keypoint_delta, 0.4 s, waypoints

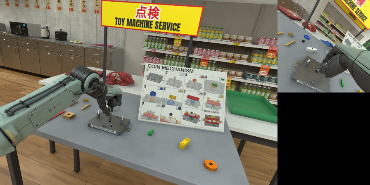R -94 343 644, 10 96 24, 38 -26 89, 0, tips 19 45 148, 22 69 150, 8 54 76, -13 51 68. Base. Camera 419, 4 35 93, 99 -10 0

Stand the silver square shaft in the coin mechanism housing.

R501505501500500498500501498t501510497i501491497m500500500r500500500 B500500500
